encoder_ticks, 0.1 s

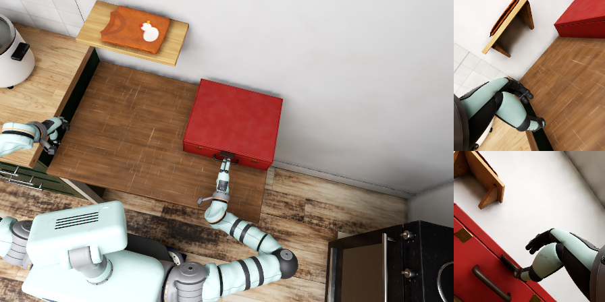R joints 50 79 -71 132 -19 -86 139, 527 -252 933, 86 3 -50, 50 2 86, 42, tips 13 12 105, 17 67 105, 4 67 106. L joints 42 110 -13 130 109 -77 74, 438 322 1043, 0 0 -100, -100 0 0, 42, tips 13 -12 105, 18 -66 105, 3 -67 105. Torso joints 188. Base. Camera 110 -221 2036, 40 -2 -92, 23 -96 12
2613,2944,1239,3551,1831,1070,3631,42,13,12,105,17,67,105,4,67,106,2522,3297,1903,3531,3288,1168,2887,42,13,-12,105,18,-66,105,3,-67,105,188,0,0,2048

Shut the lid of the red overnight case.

2641,2999,1266,3612,1949,1096,3581,50,13,8,105,17,70,105,4,70,105,2522,3294,1903,3531,3287,1166,2888,50,13,-8,105,18,-70,105,3,-70,105,188,0,0,2048
